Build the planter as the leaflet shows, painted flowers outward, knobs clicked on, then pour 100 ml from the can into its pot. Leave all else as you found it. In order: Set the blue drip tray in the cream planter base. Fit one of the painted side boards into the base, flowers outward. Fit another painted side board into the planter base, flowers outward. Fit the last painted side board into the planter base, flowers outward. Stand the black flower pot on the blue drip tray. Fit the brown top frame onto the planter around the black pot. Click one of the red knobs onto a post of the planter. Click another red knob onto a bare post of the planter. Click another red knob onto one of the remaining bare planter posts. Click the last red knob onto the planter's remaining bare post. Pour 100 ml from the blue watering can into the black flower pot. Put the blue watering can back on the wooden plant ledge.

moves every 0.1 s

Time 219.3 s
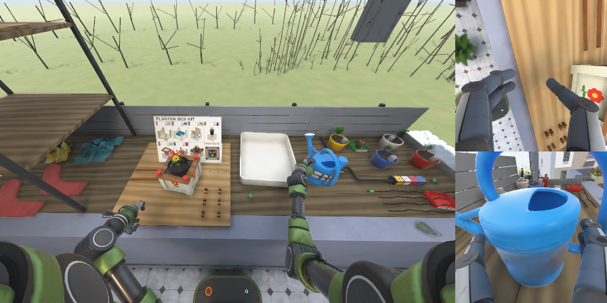C546 R634673389593524529530500405126t500415641i512583643m488583643e564654273 L403667316482591537530469590050t500534646i512467647m488467646e465655225 E500546

R518504504
R512502503
hold
hold
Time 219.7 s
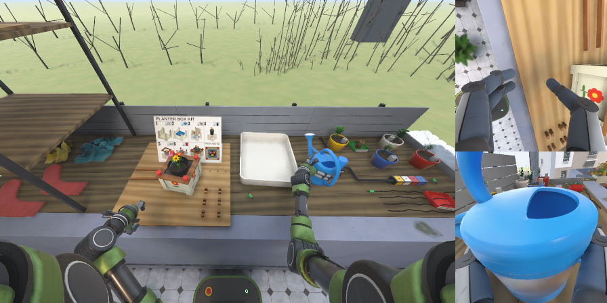C546 R639674391593524529530500405126t500415641i512583643m488583643e566653276 L403667316482591537530469590050t500534646i512467647m488467646e465655225 E500546

hold
hold
Rt500510505i500491504m500486504
hold
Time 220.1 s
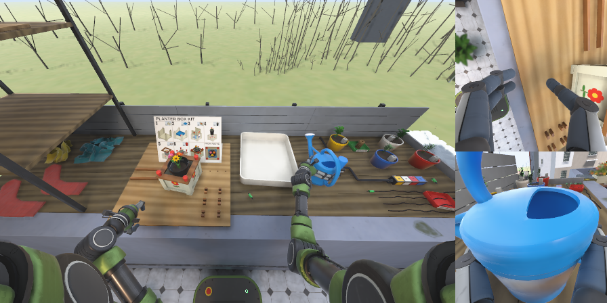C546 R639674391593524529530500405126t500416641i512582643m488581643e566653276 L403667316482591537530469590050t500534646i512467647m488467646e465655225 E500546

hold
Rt500510505i500490504m500495503
R500499499t500522507i500482506m500486505
Rt500533509i500474508m500477507
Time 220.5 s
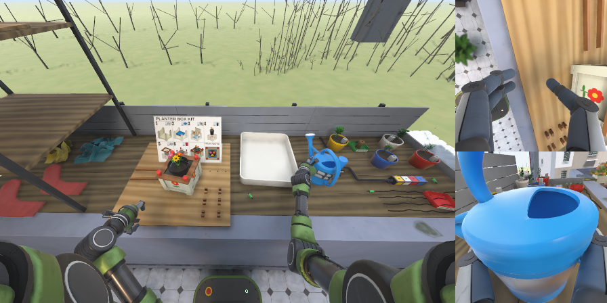C546 R639674391593524529530500405126t500422644i512577645m488575645e566653276 L403667316482591537530469590050t500534646i512467647m488467646e465655225 E500546

Rt500535508i500472508m500472507
Rm500471507
Ri500474507
hold
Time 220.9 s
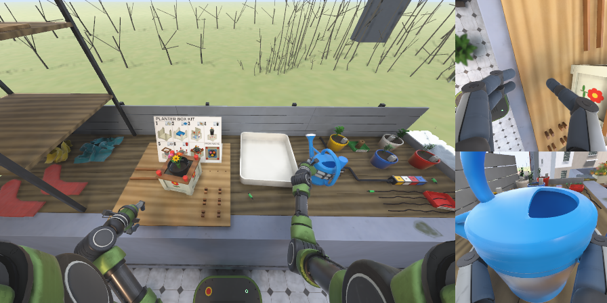C546 R639674391593524529530500405126t500426646i512574646m488573646e566653276 L403667316482591537530469590050t500534646i512467647m488467646e465655225 E500546

hold
R500492499
R500486499
R500480499
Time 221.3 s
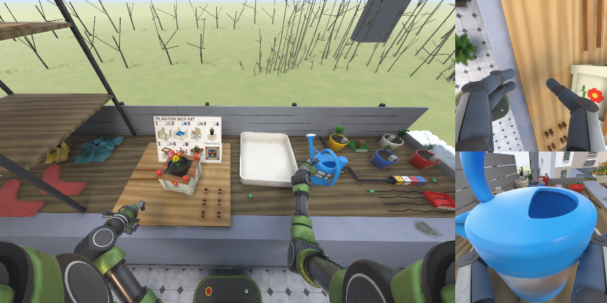C546 R639674391593525529530500405126t500427646i512573646m488573646e566653276 L403667316482591537530469590050t500534646i512467647m488467646e465655225 E500546

R499477500
R498481499
R497486498
hold
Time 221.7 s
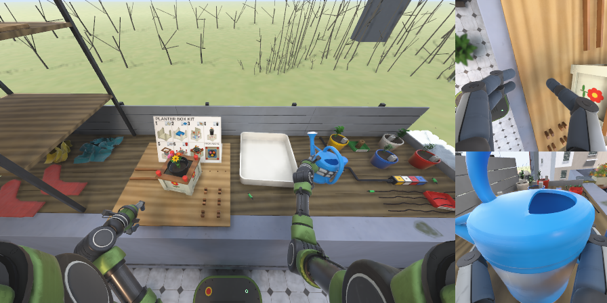C546 R639669391593525529530500405126t500427646i512573646m488573646e566653275 L403667316482591537530469590050t500534646i512467647m488467646e465655224 E500546

hold
R499496499m500471506
hold
R499495499
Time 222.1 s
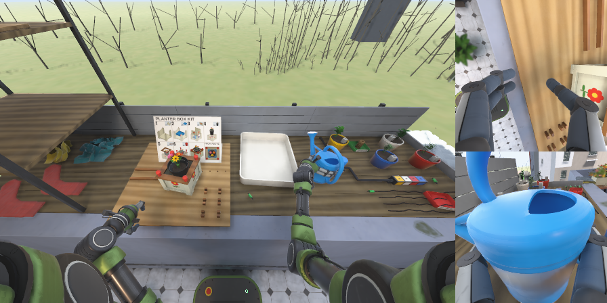C546 R639668391593524529530500405126t500427646i512573646m488573646e566653275 L403667316482591537530469590050t500534646i512467647m488467646e465655224 E500546

R499485499
R498473498
R494461498501499499500
R488456496501497499500
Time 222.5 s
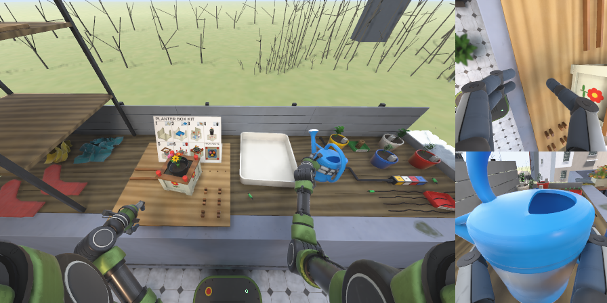C546 R638663390593524529530500405126t500427646i512573646m488572646e566653275 L403667316482591537530469590050t500534646i512467647m488467646e465655224 E500546

R474459494501492498500
R459466491501487498500
R447477489501483497500
R440484488501481497500
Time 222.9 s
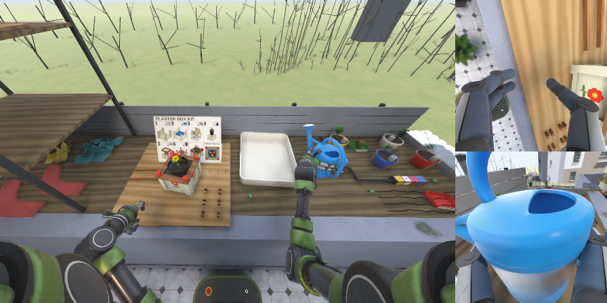C546 R629653389589523539540500408126t500427646i512573646m488572646e563655269 L403667316482591537530469590050t500534646i512467647m488467646e465655224 E500546

R437489488501480496500
R437491488501479496500
R436492488501479496500
R437492487501479496500t500529506m500470506
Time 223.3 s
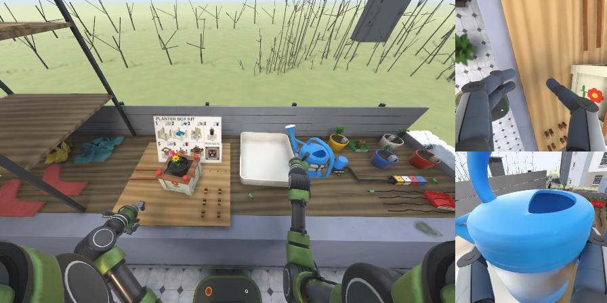C546 R609650386579519558559498419126t500427646i512573646m488572646e558658257 L403667316482591537530469590050t500534646i512467647m488467646e465655225 E500546

R437492487501479496500
R437492487501479497500
R437492488500479497500
R437492488500479497500
